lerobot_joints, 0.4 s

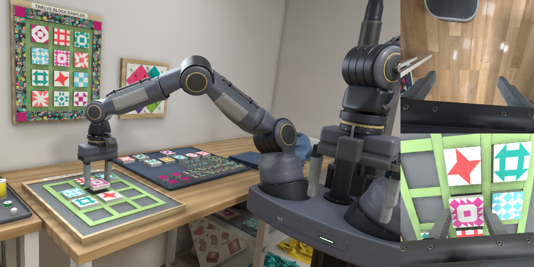R joints 12 52 -50 61 25 65 37, 503 -545 51, 0 0 -100, 100 3 0, 56. L joints -16 15 1 100 -20 72 25, 414 163 229, 0 0 -100, 0 100 0, 110. Torso joints 503. Base. Camera 955 332 421, -70 -69 -19, -71 70 9
{"right_j1.pos": 12.0, "right_j2.pos": 52.5, "right_j3.pos": -49.8, "right_j4.pos": 61.3, "right_j5.pos": 25.5, "right_j6.pos": 64.8, "right_j7.pos": 37.0, "right_grip.pos": 51, "left_j1.pos": -16.3, "left_j2.pos": 15.0, "left_j3.pos": 1.3, "left_j4.pos": 100.4, "left_j5.pos": -20.5, "left_j6.pos": 72.0, "left_j7.pos": 25.3, "left_grip.pos": 100, "t1.pos": 503.0, "forward.pos": 0.0, "left.pos": 0.0, "turn_left.pos": 0.0}

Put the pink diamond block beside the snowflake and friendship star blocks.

{"right_j1.pos": 12.5, "right_j2.pos": 53.2, "right_j3.pos": -49.6, "right_j4.pos": 60.9, "right_j5.pos": 25.7, "right_j6.pos": 64.5, "right_j7.pos": 37.4, "right_grip.pos": 46, "left_j1.pos": -16.3, "left_j2.pos": 15.0, "left_j3.pos": 1.3, "left_j4.pos": 100.4, "left_j5.pos": -20.5, "left_j6.pos": 72.1, "left_j7.pos": 25.3, "left_grip.pos": 100, "t1.pos": 502.9, "forward.pos": 0.0, "left.pos": 0.0, "turn_left.pos": 0.0}
